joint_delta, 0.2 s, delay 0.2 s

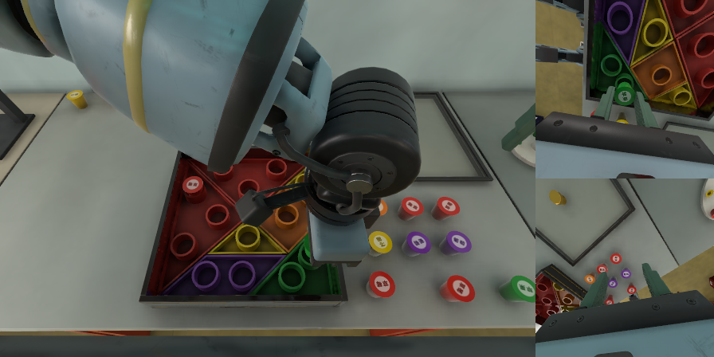R joints 140 70 -88 117 -75 104 -105, 427 -348 179, 0 0 -100, -43 -90 0, 60. L joints 146 0 -105 110 -72 69 14, 343 -68 80, 1 0 -100, 100 0 1, 34. Torso joints 330. Base. Head 0 55. Camera 211 0 419, 58 0 -82, 0 -100 0

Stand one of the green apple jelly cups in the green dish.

L495498495500494495502498 B500500500 E499500
